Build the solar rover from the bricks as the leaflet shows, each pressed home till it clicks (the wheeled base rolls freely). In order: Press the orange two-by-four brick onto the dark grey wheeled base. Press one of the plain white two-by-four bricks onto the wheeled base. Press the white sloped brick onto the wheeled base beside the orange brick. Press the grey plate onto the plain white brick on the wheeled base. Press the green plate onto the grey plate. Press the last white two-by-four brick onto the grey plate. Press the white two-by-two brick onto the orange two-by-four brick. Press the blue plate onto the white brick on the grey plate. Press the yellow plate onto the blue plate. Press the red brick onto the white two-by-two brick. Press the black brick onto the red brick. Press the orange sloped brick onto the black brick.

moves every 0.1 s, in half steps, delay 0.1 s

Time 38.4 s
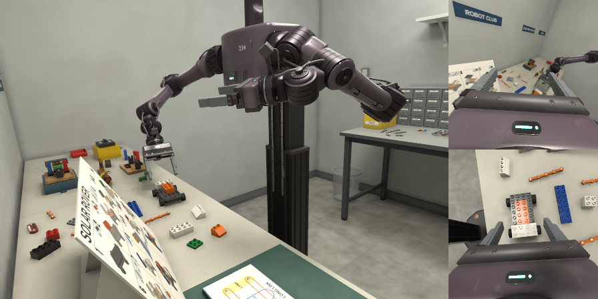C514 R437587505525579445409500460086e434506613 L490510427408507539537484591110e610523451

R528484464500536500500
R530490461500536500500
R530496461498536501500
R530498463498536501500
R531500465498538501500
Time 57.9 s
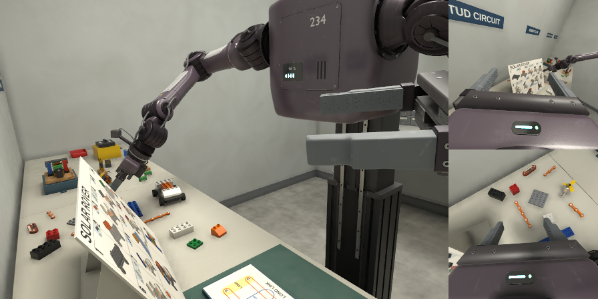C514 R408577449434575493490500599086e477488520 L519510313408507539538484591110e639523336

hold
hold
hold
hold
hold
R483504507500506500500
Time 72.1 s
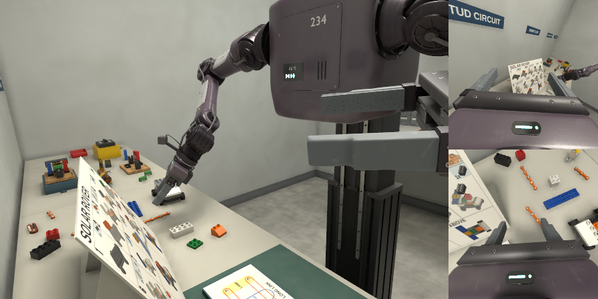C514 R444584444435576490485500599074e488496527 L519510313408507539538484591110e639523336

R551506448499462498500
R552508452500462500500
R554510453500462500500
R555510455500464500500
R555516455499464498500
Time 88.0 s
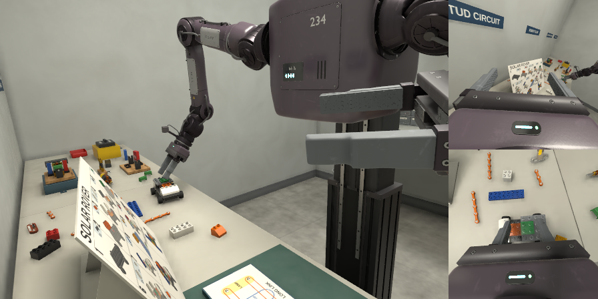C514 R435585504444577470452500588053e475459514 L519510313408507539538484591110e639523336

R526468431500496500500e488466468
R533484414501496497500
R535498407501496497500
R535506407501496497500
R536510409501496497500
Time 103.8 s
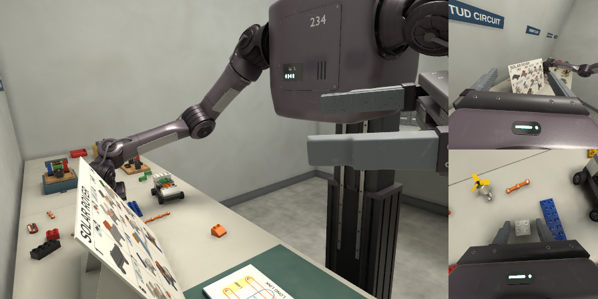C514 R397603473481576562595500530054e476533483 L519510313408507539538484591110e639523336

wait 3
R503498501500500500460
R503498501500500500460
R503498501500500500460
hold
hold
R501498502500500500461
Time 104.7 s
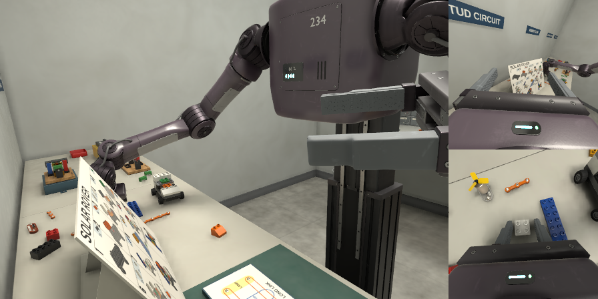C514 R397604473481576562595500530038e476533483 L519510313408507539538484591110e639523336

hold
hold
R503488501
R504472501
R514456504500498500500
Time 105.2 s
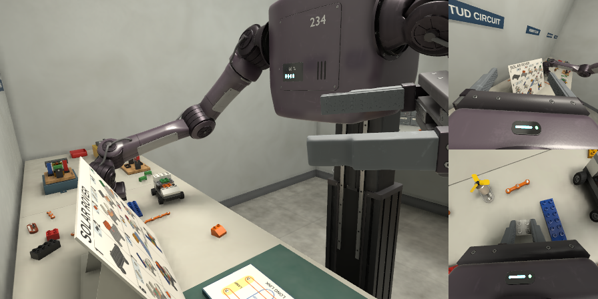C514 R397602473481576562595500530030e476533483 L519510313408507539538484591110e639523336

R531446511500496500500
R548444520500494500500
R566448529500492500500
R579454536502492499500
R584460538502492499500
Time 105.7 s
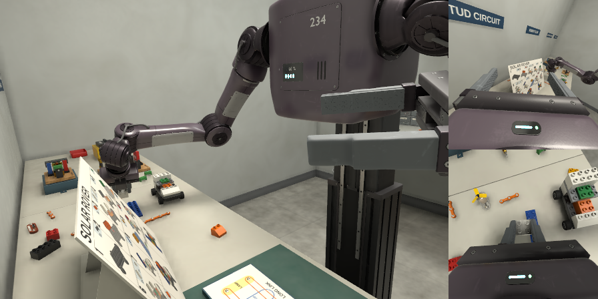C514 R409588477477577560593501536030e490542487 L519510313408507539538484591110e639523336

R584464538502492499500e596528518
R586470540502492499500e596516526
R586474538500490500500e595510522
R581478537500490500500e591504515
R571486532502492499500
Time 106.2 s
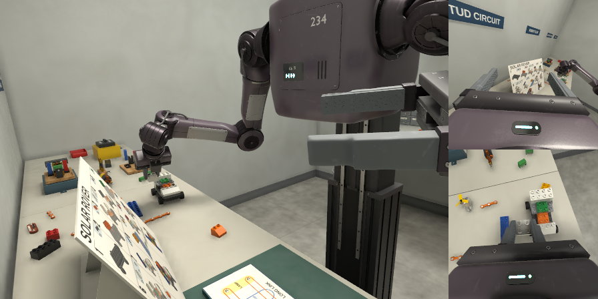C514 R432579488471576558590501544030e517549492 L519510313408507539538484591110e639523336

R559498525
R542508518500498500500
R520518510
R506518504e500488527
R501510502e499494515
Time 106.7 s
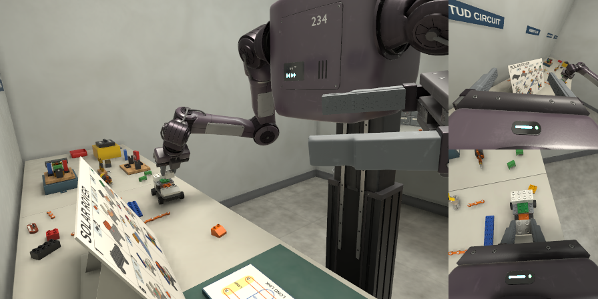C514 R443580493469576557588501547030e531546499 L519510313408507539538484591110e639523335

Re501498502
hold
hold
R503500501
hold
hold
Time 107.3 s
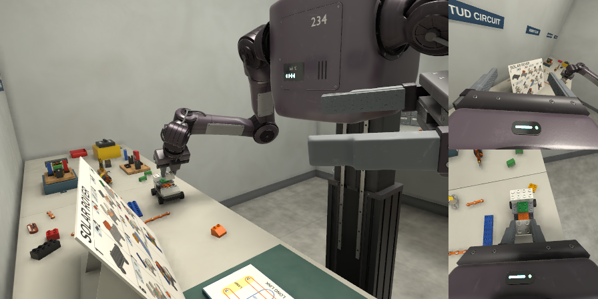C514 R443581492469576557588501547030e531545500 L519510313408507539538484591110e639523335

hold
hold
R501500502
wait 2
R495506512
R492514520499498498500
R489518525
R487520525
R488520523
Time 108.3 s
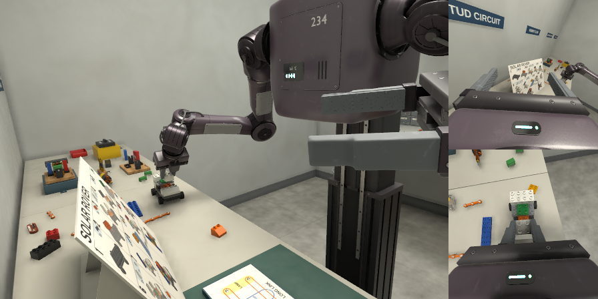C514 R442584496469576557588500548030e529543504 L519510313408507539538484591110e639523335

R491518518
R494514513
R496510508
R499508504
R499506504
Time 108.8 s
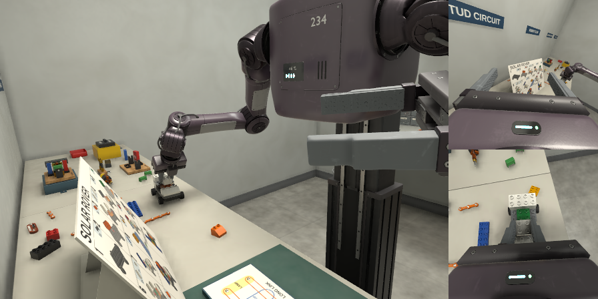C514 R439588500469576557588500548030e524538512 L519510313408507539538484591110e639523335

R499504504
R501504502
R501504502
hold
R503504503
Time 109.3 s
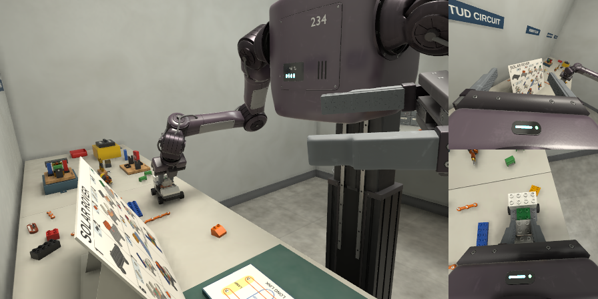C514 R438590501469576557588500548030e523536514 L519510313408507539538484591110e639523335

R505504503
R508504504
hold
R501508504
R499512503499500498500
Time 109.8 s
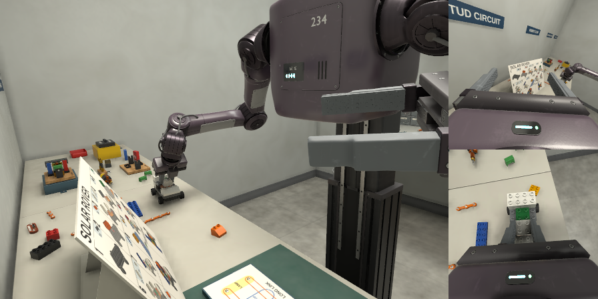C514 R439590501469576557588500548030e523535515 L519510313408507539538484591110e639523335

R499516503
R499518503
R500518500497500497500
R502516499495500497500
R500510500
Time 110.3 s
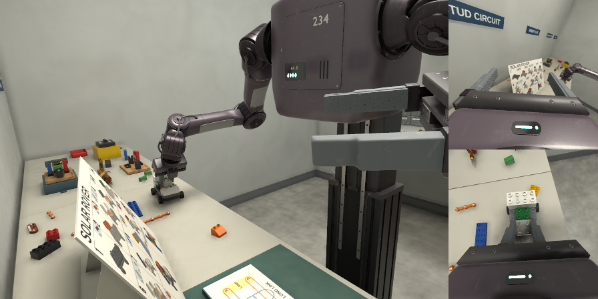C514 R439591501469576557588500548030e522535515 L520510312408507539538484591110e639523335

R501504502497500499500
hold
R501502502
hold
hold
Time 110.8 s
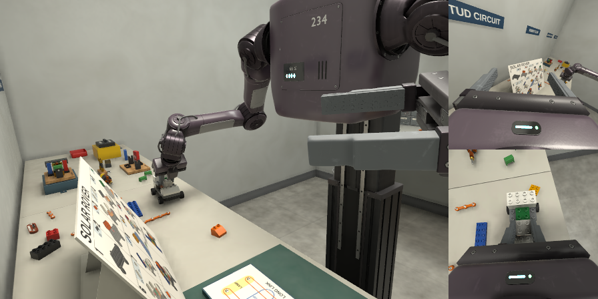C514 R439591501469576557588500548030e522535515 L519510313408507539538484591110e639523335

hold
R500502500500500500524
hold
hold
hold
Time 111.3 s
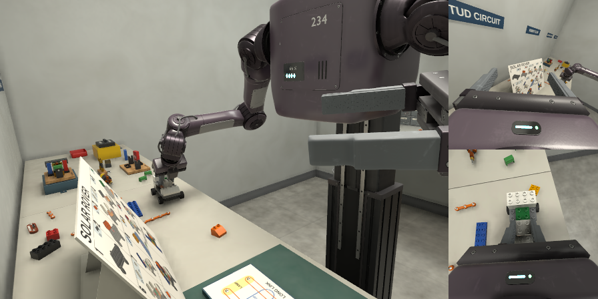C514 R439591501469576557588500548030e522535515 L519510313408507539538484591110e639523335

hold
hold
hold
hold
R503496501
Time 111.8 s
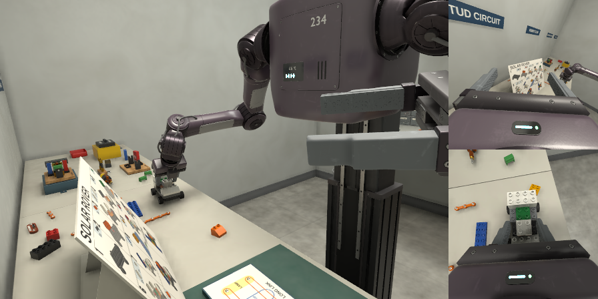C514 R439591501469576557588500548054e522535515 L519510313408507539538484591110e639523335

R500480500
R499462498
R496446495498500501500
R486438488e515548428
R462460468e473534441
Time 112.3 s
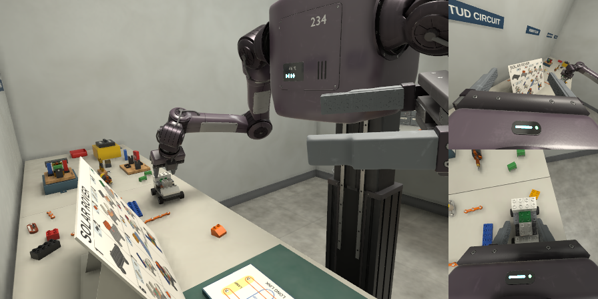C514 R438582500469577556588500548054e527542506 L519510313408507539538484591110e639523335

R438490451500502500500e433518463
R427516443499502498500
R429534443
R437544449
R449550458498502501500
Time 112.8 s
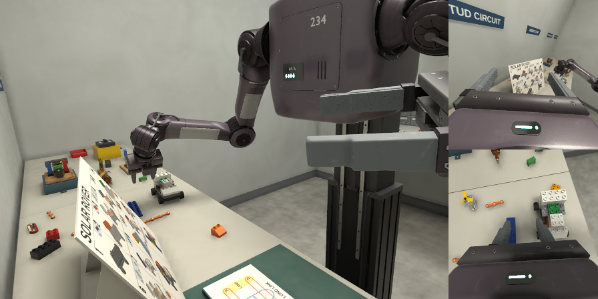C514 R420584485471577556588499547054e511546496 L518510313408507539538484591110e639523335

R465552469
R479548481
R491538492
R500528500
R503514501498500501500
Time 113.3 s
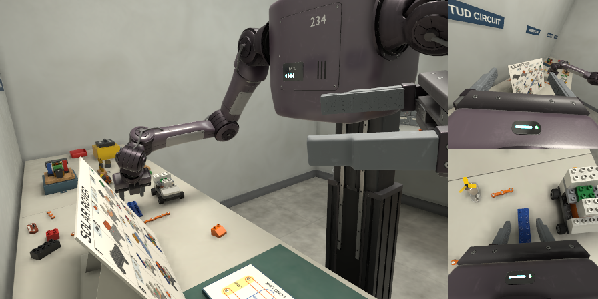C514 R413596479471578556589499546054e496540497 L519510313408507539538484591110e639523336

hold
hold
hold
hold
R503510497
R504520494
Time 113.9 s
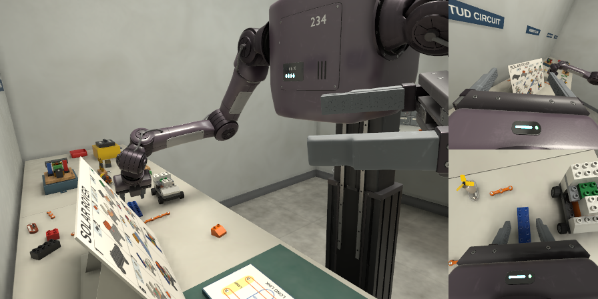C514 R413598479471578556589500546054e496540498 L519510313408507539538484591110e639523336

R504526499
R504528501
R503524501
R503518501
R501508502
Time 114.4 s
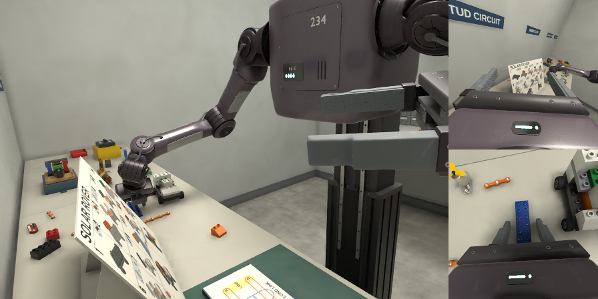C514 R413605479471578556589500546054e493538499 L519510313408507539538484591110e639523336

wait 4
R502500499
hold
R502498499
hold
hold
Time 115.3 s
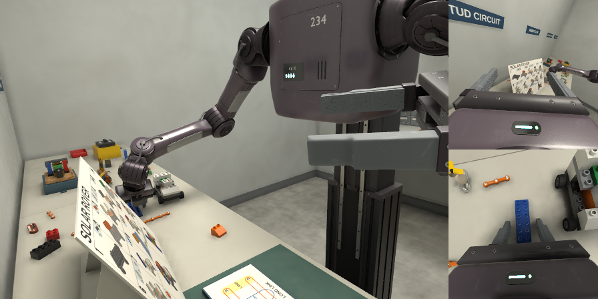C514 R413605478471578556589500546054e492537499 L519510313408507539538484591110e639523336

hold
R503500501500500500460
R503500501500500500460
R503498501500500500460
hold
R500498500498500501460
hold
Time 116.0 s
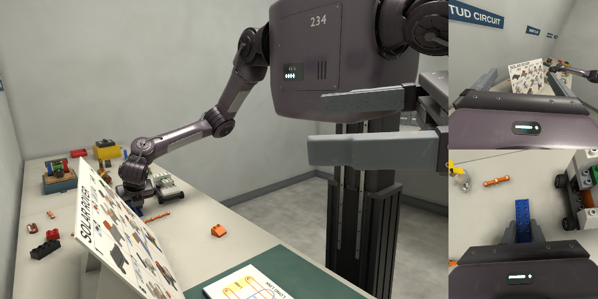C514 R414605478471578556589500546031e493537499 L519510313408507539538484591110e639523336

R503488501
R503468501
R503444497500492500500
R506426492502480499500
R511416482503470501500
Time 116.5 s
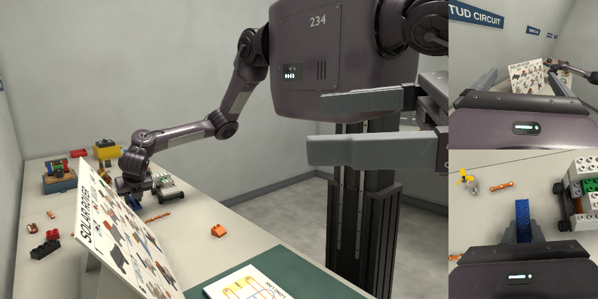C514 R414596478469578554586500550030e496539499 L519510313408507539538484591110e639523336

R519416469500464500500
R531424459500464500500
R540436447500464500500
R548452434500462500500e545520483
R554470426500464500500e537508499
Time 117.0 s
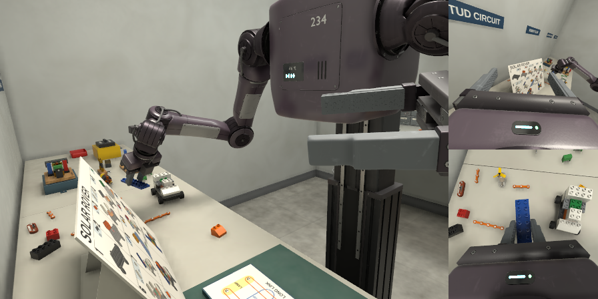C514 R421576466452578540564501576030e509546495 L519510313408507539538484591110e639523336

R557484423500464500500e527504504
R557492423500462500500
R559498422500462500500e502488527
R559498422500464500500e492484528
R560498424499464498500e488490514
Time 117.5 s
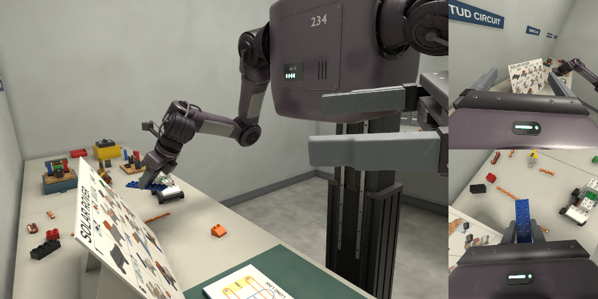C514 R437573444441578521533500594030e515546498 L519510313408507539538484591110e639523336

R559498422497462499500e483494505
R561498422498462501500
R561496422500464500500e466494498
R558496425499464498500e463492495
R557498429499466498500e464496486
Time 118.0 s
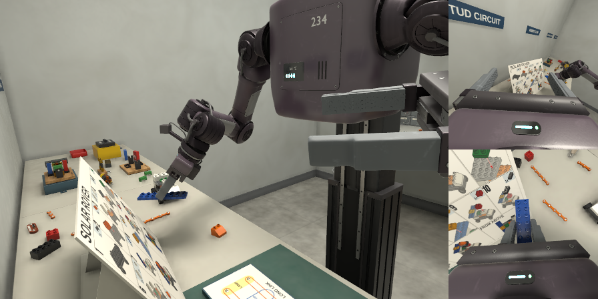C514 R454572422437578499499500600030e509544500 L519510313408507539538484591110e639523336

R550498440500470500500e472502479
R537498452498476501500e480506477
R524498469497484499500e488506483
Re498502492
R503500501
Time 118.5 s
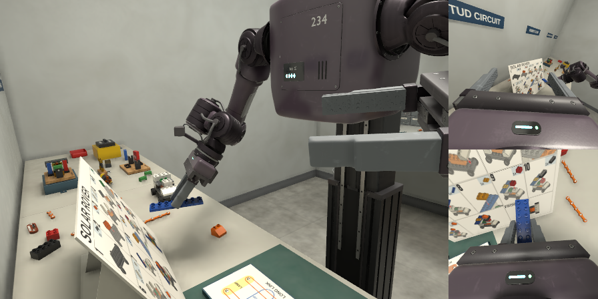C514 R464572408439578485477500597030e502544495 L519510312408507539538484591110e639523336

hold
hold
hold
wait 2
R499500504
hold
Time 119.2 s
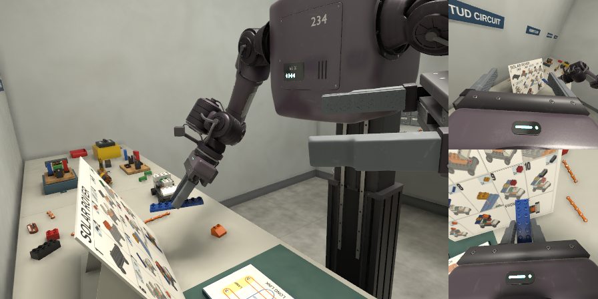C514 R464572409439578485477501597030e502544495 L519510312408507539538484591110e639523336

hold
hold
B500498498
B501492493
B502484485
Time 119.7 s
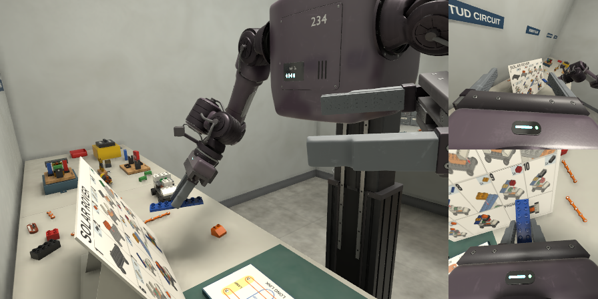C514 R464572409439578485477500597030e502544496 L518510313408507540538484591110e639523336

R496500508500500500500 B502476476
B502467468
B503460461
B503454455
B503448450
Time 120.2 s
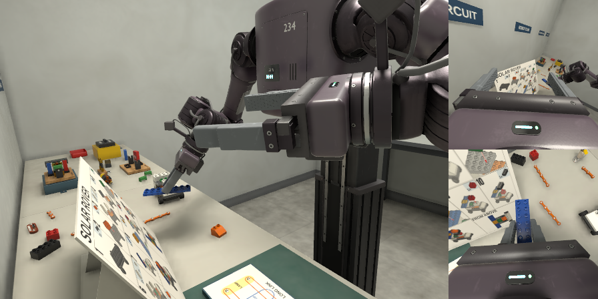C514 R452572436438578493489500599030e500544515 L495510334414507550549484586110e620523341

B503443445
B503439441
B502436437
B502433435
B503432434
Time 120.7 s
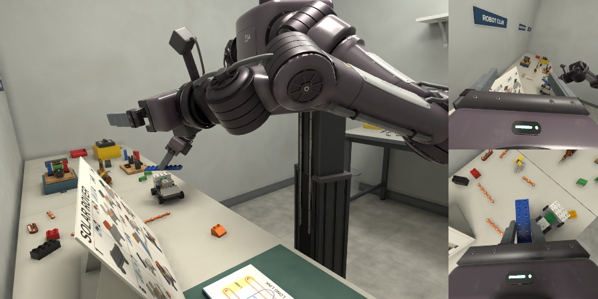C514 R440572491438578507511500599030e504544555 L458510381427507568567484573110e584523360

B503432434
B503433435
B503435437
R504498499 B503438440
B502442443
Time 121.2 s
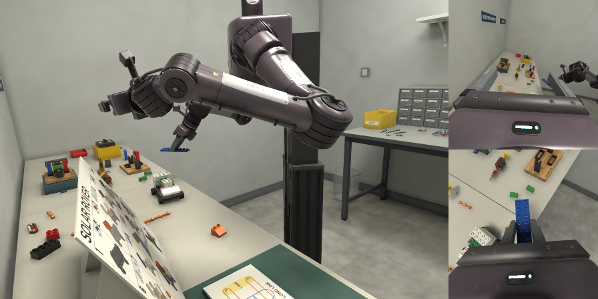C514 R440572553442578522536500593030e519544599 L431510443447507584583484554110e547523391

B502447448
B503453454
B503459460
B503466467
B502474475
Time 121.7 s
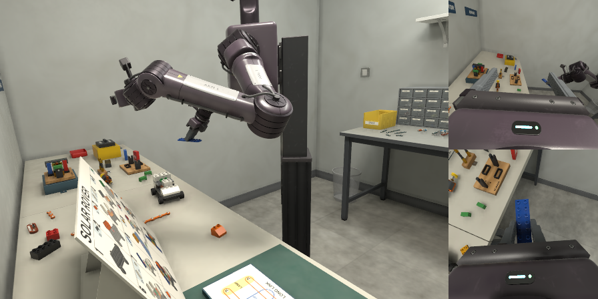C514 R451572597446578532552501585030e538544629 L422510491463507592591484538110e525523419

B501482483
B501490490
hold
hold
hold
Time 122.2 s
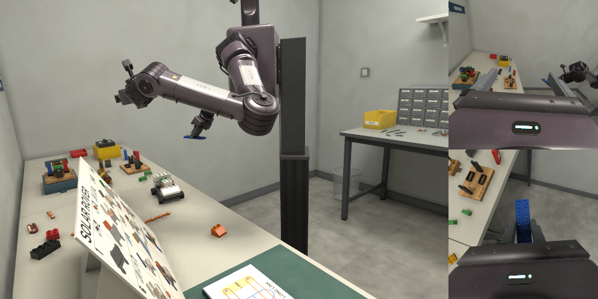C514 R455572608448578535556500583030e544544638 L421510502467507594593484534110e520523429

hold
hold
hold
hold
hold
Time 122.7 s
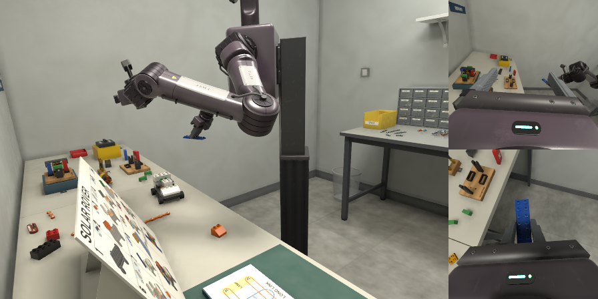C514 R455572607448578535556500583030e544544638 L421510502467507594593484534110e519523429

hold
hold
hold
hold
R498500482500492500500e486496509
R495500458500484500500e471494515
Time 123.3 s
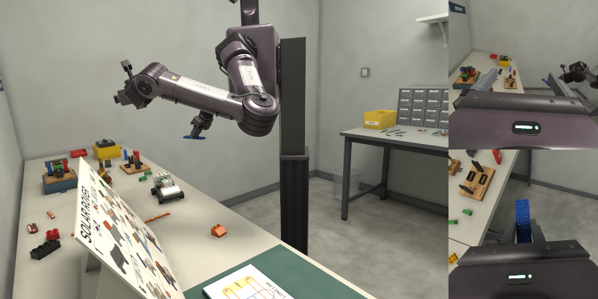C514 R455572607448578534555500583030e544544638 L421510502467507594593484534110e519523429

R492500435500478500500
R489502420498472501500e449500504
R488502409498468501500e437496506
R488502405500466500500e431496495
R489502401500464500500e426494492
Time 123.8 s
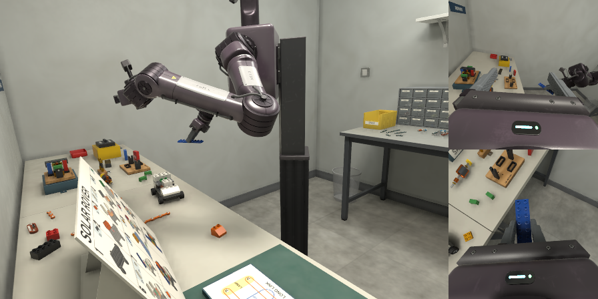C514 R451572586441578521533500594030e532543640 L421510502467507594593484534110e519523429

R489502401498464501500e424492486
R489502401498464501500e421490477
R489500401498464501500e416484474
R490500402500464500500e410474474
R491502400499464498500
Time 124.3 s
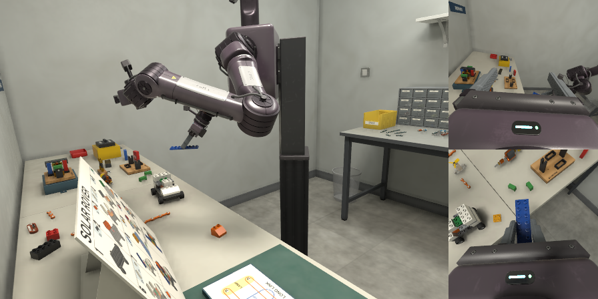C514 R447573558437578499499500600030e510541635 L421510502467507594593484534110e519523429

R491502400497464499500
R492502402498464501500
R491506406500466500500
R494510409499466498500
R496514422497470499500
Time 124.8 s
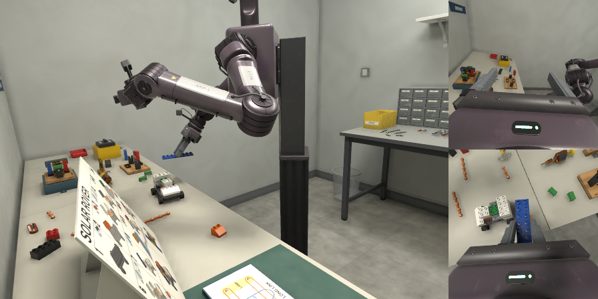C514 R444575530441578479466499594030e485527626 L421510502467507594593484534110e520523429

R497516438498476501500
R499520465498486501500
R502520487
R501512497
R503502501
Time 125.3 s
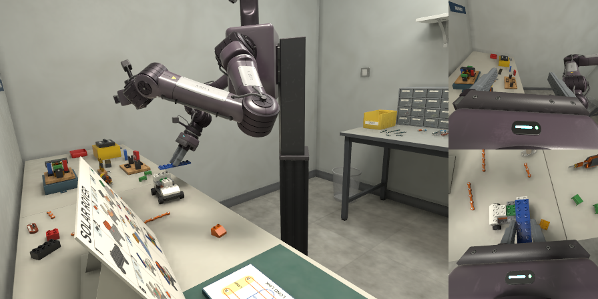C514 R443581519445578471453500588030e476520620 L421510502467507594593484534110e520523429

R503498501
hold
hold
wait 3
R489498493508500504500
R476500485516498510500
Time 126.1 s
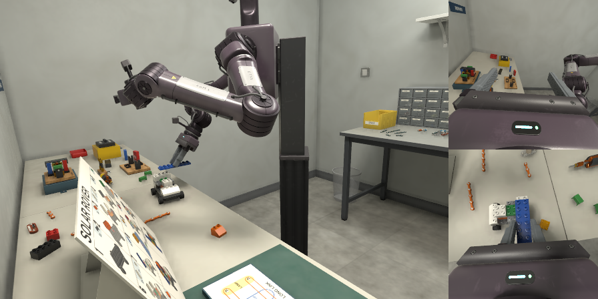C514 R443581519445578470453500588030e476520620 L421510502467507594593484534110e520523429

R466500479521498512500
R463500476523498514500
R465500477523498514500
R474504483518498511500
R485508492511500507500
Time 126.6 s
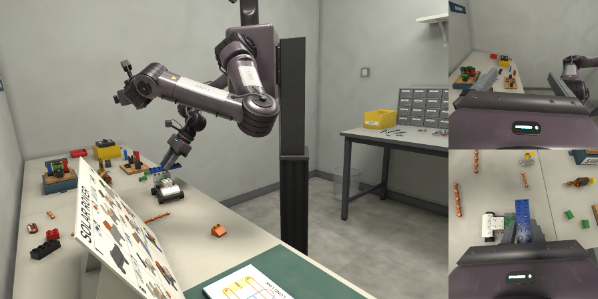C514 R434581513437576484452478585030e473520604 L421510502467507594593484534110e520523429

R493512498
R498510501
R503508501
R503504501
R501500502
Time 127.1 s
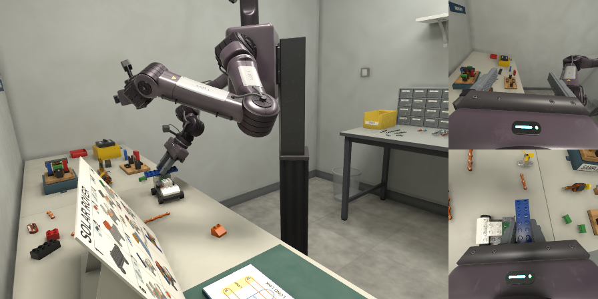C514 R431585512435575488453472584030e472519600 L421510502467507594593484534110e520523429

R501498504
hold
R501500504
R499504504497500499500
R499504504487500492500
